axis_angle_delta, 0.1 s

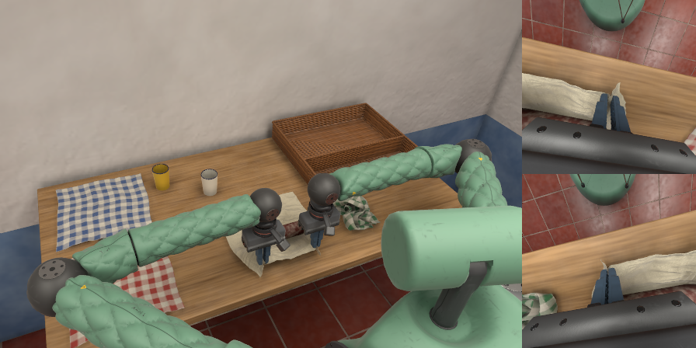R 535 -129 59, -2 0 -100, 10 100 0, 2. L 553 42 58, -2 0 -100, 10 99 0, 8. Base. Camera -130 466 1019, 67 -40 -63, -48 -87 4

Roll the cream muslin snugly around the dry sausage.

right position: 1.5 -0.2 1.7; rotation: 0.31 0.91 -0.26 1.9; gripper: 0.5
left position: 1.5 -0.1 1.9; rotation: 0.14 0.99 0.00 1.5; gripper: 0.8
